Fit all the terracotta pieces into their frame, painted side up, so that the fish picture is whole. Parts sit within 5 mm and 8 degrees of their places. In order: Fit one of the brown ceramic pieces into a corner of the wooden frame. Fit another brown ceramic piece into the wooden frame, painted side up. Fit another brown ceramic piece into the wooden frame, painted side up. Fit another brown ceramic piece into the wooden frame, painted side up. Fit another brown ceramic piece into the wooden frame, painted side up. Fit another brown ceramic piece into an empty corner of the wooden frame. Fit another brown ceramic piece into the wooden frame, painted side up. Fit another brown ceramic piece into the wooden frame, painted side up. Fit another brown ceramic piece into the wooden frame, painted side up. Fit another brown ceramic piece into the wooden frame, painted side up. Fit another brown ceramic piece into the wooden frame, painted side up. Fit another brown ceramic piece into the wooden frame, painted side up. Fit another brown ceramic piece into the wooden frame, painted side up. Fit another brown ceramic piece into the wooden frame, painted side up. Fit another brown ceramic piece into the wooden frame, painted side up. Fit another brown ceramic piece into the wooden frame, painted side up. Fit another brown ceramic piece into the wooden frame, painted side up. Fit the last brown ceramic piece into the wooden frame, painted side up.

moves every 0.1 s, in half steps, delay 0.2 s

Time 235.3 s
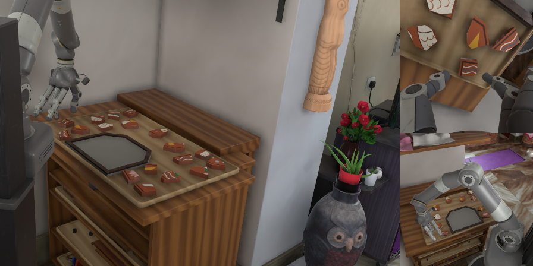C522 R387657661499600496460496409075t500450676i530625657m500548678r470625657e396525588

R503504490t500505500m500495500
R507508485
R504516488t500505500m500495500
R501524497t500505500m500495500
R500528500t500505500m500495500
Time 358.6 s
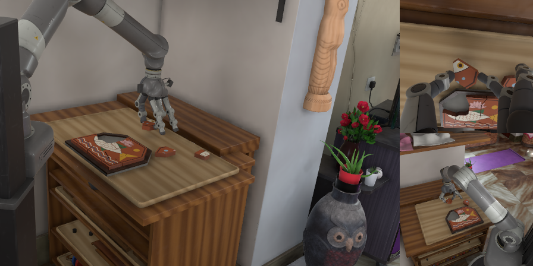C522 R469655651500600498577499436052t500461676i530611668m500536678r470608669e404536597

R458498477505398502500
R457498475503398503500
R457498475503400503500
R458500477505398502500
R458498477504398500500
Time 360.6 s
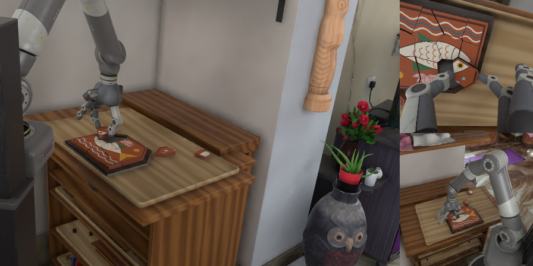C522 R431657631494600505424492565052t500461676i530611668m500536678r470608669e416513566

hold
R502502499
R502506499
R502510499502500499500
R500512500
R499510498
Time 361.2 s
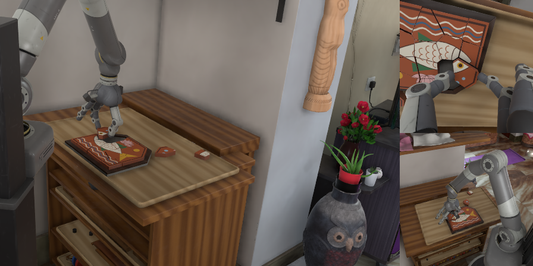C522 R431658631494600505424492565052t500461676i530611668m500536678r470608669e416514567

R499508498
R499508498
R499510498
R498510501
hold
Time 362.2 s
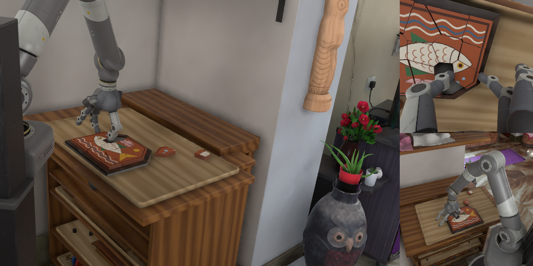C522 R431663631494600505424492565052t500461676i530611668m500536678r470608669e417515569

R500498500t500501500m500499500
Rt500498500m500501500
R500496500t500497500m500503500
R500486500t500495500m500504500
R504476499i500503498m500504500r500504498
R522470496i500508494r500510493
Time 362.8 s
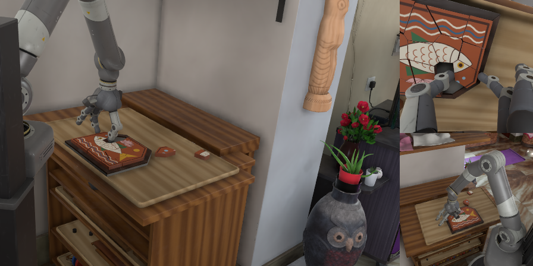C522 R431662631494600506424492565054t500460676i530611668m500537678r470608669e417515569

R547472493500498500500t500499500i500510492r500512491
R579484488i500509492r500510492
R607494484497498499500i500506494r500507494
R621500481497496499500i500504496r500505496
R625500481
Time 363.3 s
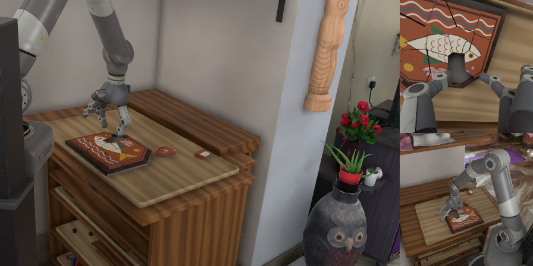C522 R441656629494600506424492564061t500456676i530620661m500541678r470620661e419513564

R627500481499498498500
R627502481499496498500
R627502481499496498500i500501500
R627504481499498496500
R627508481499498496500
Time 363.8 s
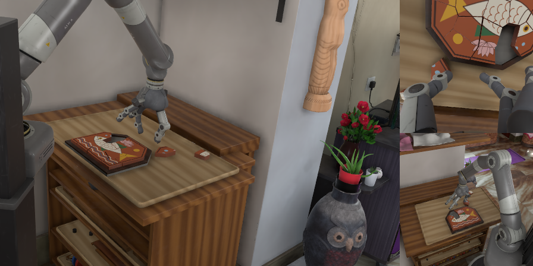C522 R475656624494600504421493561061t500456676i530624657m500541678r470625657e435521563

R625512481499498498500
R619514482499496498500
R604514483
R575512489
R545510494500500496500
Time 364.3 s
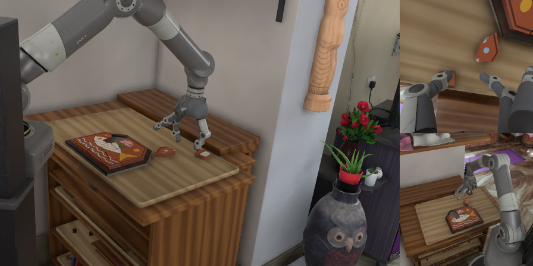C522 R510658618495600502419495559061t500456676i530625657m500541678r470625657e452535562

R520506497
hold
hold
hold
R498500501
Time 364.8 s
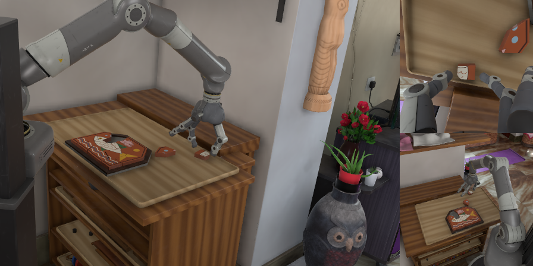C522 R522660617497600502419496559061t500456676i530625657m500541678r470625657e457541562

hold
R498500501
hold
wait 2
R500510500t500505500m500495500
R500522500
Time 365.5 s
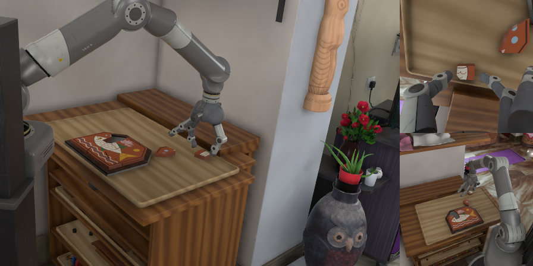C522 R522661617497600502419496559061t500456676i530625657m500541678r470625657e457541562

R500522500t500505500m500495500
R500514500t500505500m500494500
R500506500t500505500m500494500
Rt500505500m500494500
Rt500505500m500494500
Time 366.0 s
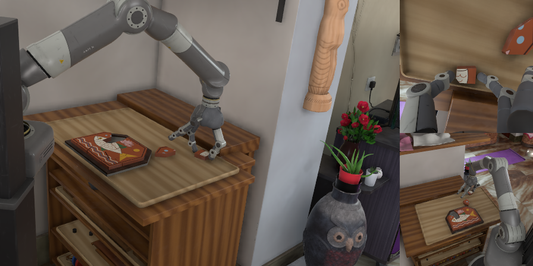C522 R522665617497600502419496559049t500462676i530625657m500534678r470625657e458543563

Rt500501499m500498499
Rt500503499i500498502m500495498r500498502
Ri500496504r500496504
Rt500504499i500495504m500495499r500495504
Ri500495504r500495504
Ri500496503r500496503
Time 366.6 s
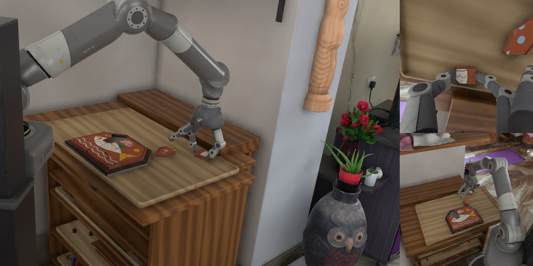C522 R522665617497600502419496559043t500464676i530622659m500531678r470622659e458543563

Ri500495504r500495504
hold
R500498500i500496503r500496503
hold
hold
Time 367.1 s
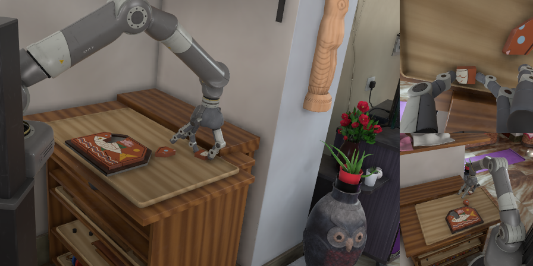C522 R522665617497600502419496559043t500465676i530615665m500531678r470615665e458543563

hold
R500488500i500498501r500499501
R497476499
R485462501498508501500
R467456502497520503500r500501499
R434462507494536502500
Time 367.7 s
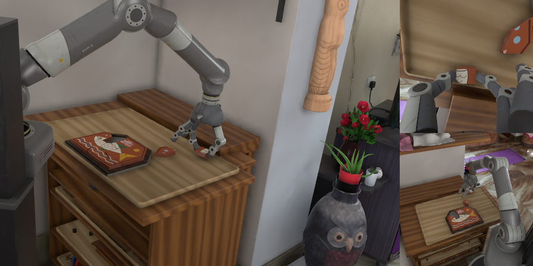C522 R521661617497600502420496559043t500465676i530611667m500531678r470613667e457542563

R405476507491554503500
R385488511489564504500r500499500
R378496511486570503500
R376498510486572503500
R374500510485572501500
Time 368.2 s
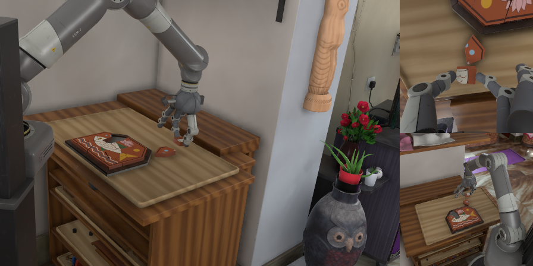C522 R498654619495600497454500589043t500465676i530611667m500531678r470613666e444529566

R374500510485572499500
R374500512485572499500
R376500512485570499500
R378500511484568497500
R393502510486560497500
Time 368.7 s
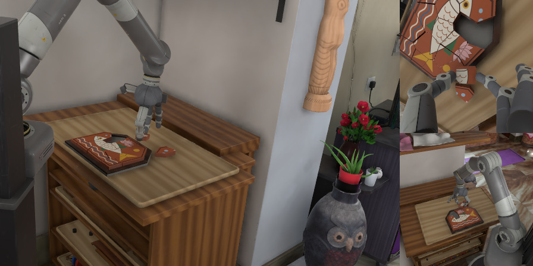C522 R463654621491599489522513597043t500465676i530611667m500531678r470612666e423520573

R413504507488550496500
R448506504493532498500
R475506503498514501500
R492506501498504501500
R497506499
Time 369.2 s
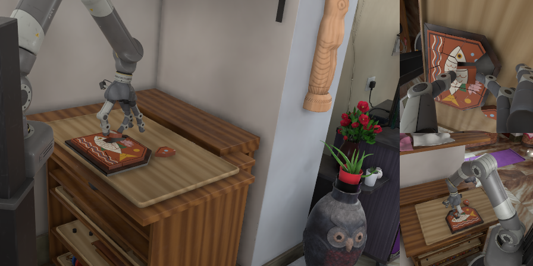C522 R440655623488598484562520576043t500465676i530611667m500531678r470612666e409518577

R500504500
hold
hold
hold
R502504499498500501500
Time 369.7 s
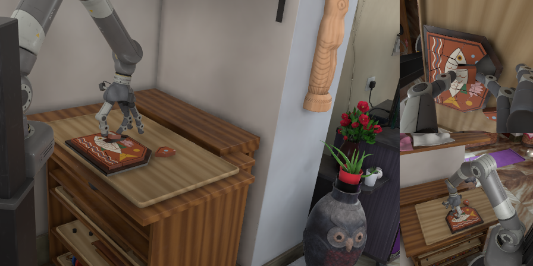C522 R440656623488598483563521575043t500465676i530611667m500531678r470612666e408518578

R503508501496500501500
R503516501
R500520500497500499500
R499518498
R497512499500500500500
R497508497
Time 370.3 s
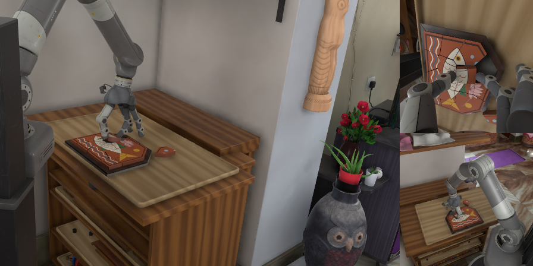C522 R440660623487597481563523574043t500465676i530611667m500531678r470612666e409521581

R498504494
hold
hold
hold
Rt500502500m500496499
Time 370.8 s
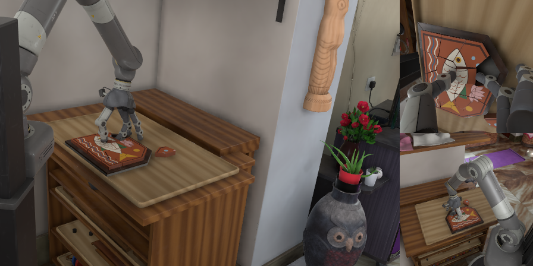C522 R439662622487597481563523574043t500465676i530611667m500531678r470612666e410521581

R498498501t500501500m500499500
Rt500499500m500501500
R500496500t500498500m500502500
R502486499t500496500m500503500
R506476500502496499500t500494500i500502498m500507500r500502499
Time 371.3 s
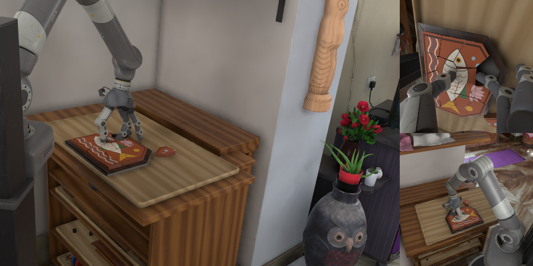C522 R439661623487597481563523574045t500464676i530611667m500532678r470612666e410521581

R524474495505482502500t500491500i500508495m500511500r500507495
R547476493510464505500i500510493r500509493
R575486489517442505500i500509493r500509493
R595496486520424503500
R603500483520418503500i500504496r500504497
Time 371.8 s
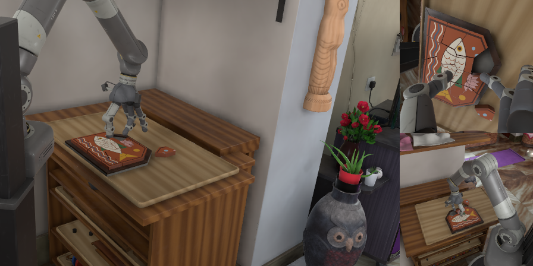C522 R447656622489598485546519587064t500456676i530620661m500543678r470619661e412518577

R604500483520418501500t500499500i500504496
R605500485519416499500
R603504485518418496500i500505496
R593508487517424494500
R564512489511448496500i500503497
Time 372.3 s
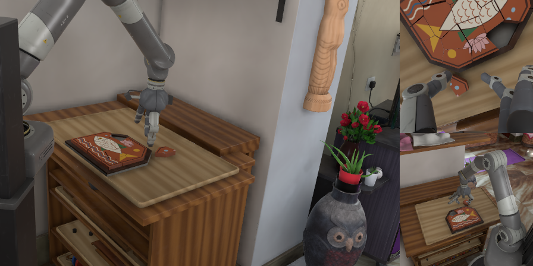C522 R476656618495600497469501595066t500454676i530621660m500544678r470625657e428519567

R532516495505474496500
R511516500503490497500
R501512502
R499510498
hold
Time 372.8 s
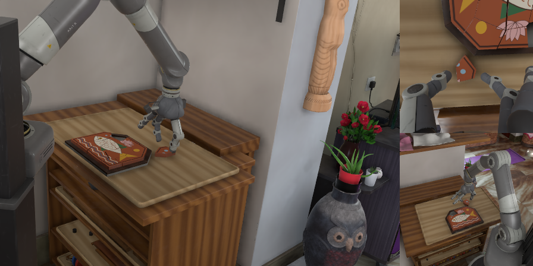C522 R488659616498600503439496579066t500454676i530625657m500544678r470625657e438523562

R500502500500500500500
hold
hold
hold
R498510501t500505500m500495500
R499522503
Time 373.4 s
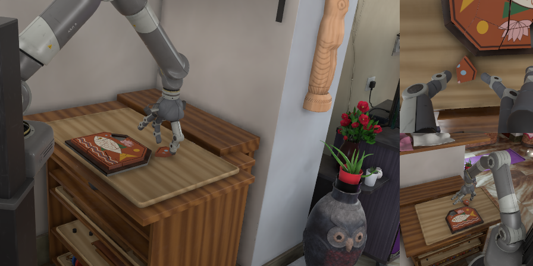C522 R488661616498600503439496579066t500454676i530625657m500544678r470625657e439523563

R499522503t500505500m500495500
R500514500t500505500m500495500
Rt500505500m500495500
R500502500t500505500m500495500
Rt500505500m500495500
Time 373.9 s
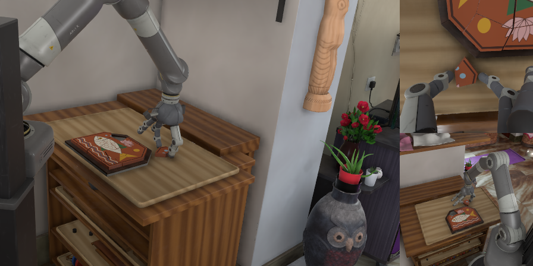C522 R488665616498600503439496579055t500460676i530625657m500538678r470625657e440526564

Rt500501500m500500499
Rt500502500i500498502m500495499r500499501
Rt500503499i500493506r500496504
R500498500i500493506m500494499r500494505
R500488500i500492506m500494499r500494505
R498476501500502500500i500493505r500495504
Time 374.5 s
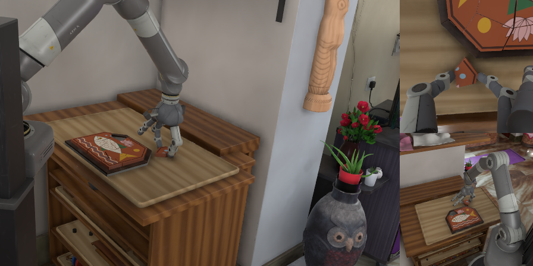C522 R488665616498600503439496579049t500463676i530621660m500535678r470622659e441526564

R487464505498512501500i500493505r500495504
R474456510496524501500i500494504r500495503
R450462521495548504500
R428476529491570505500t500504499m500495499r500497502
R413490534489580504500r500496503
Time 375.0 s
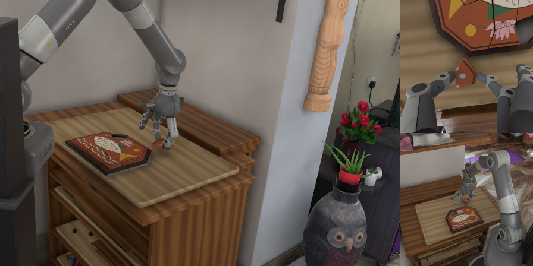C522 R484657618497600502451497587049t500462676i530611667m500534678r470614666e436522564

R408496538488586502500
R409500536488588502500
R411500535488586502500
R418500532487578500500
R429502528489566500500
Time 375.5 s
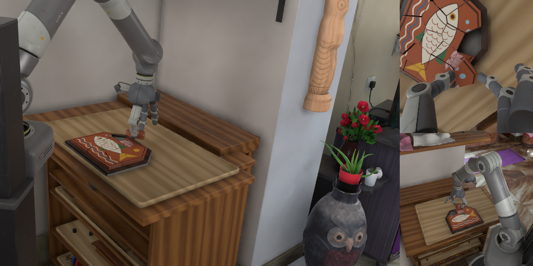C522 R459655627493600496528506596048t500463676i530610668m500534678r470609669e420519573

R454504519492544501500
R477506508496522501500
R492508503500508500500
R498508501500502500500
hold
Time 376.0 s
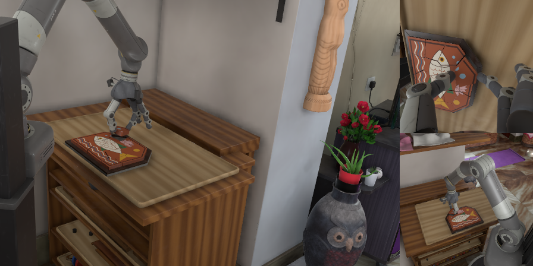C522 R446656633491599492567512573048t500463676i530610668m500534678r470609669e410520579

R501502502
hold
hold
R500502500504500494500
R498506501507500491500
R496512500506498493500
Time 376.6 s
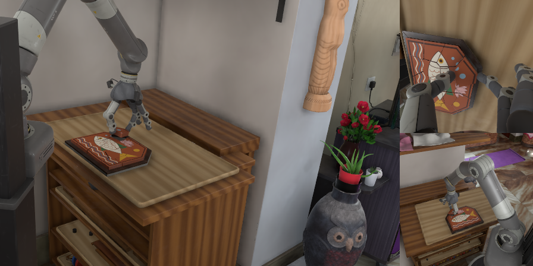C522 R446657633491599492567512573048t500463676i530610668m500534678r470609669e410520580

R500516500
R501512497
hold
R499500498
R500502500
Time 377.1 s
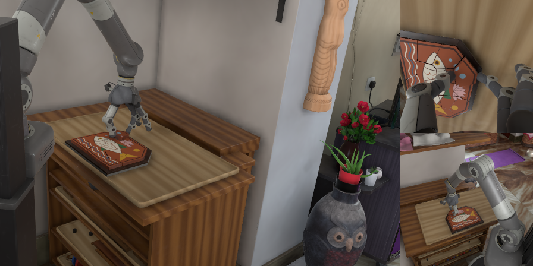C522 R446660633495600495567507574048t500463676i530610668m500534678r470609669e409520580

R502502499496500506500
R502500499493500509500
R502502499494500507500
R500502500
hold
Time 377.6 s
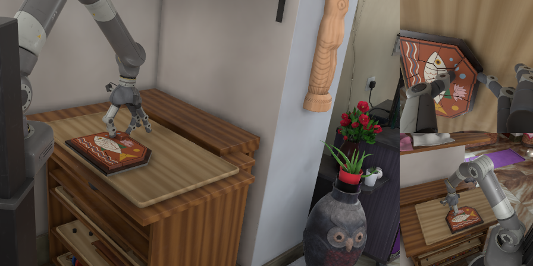C522 R446660633492599493567511574048t500463676i530610668m500534678r470609669e410521581

hold
hold
Rt500502500m500497500
Rt500499500m500499500
R500498500t500498500m500501500
R500494500t500497500m500503500
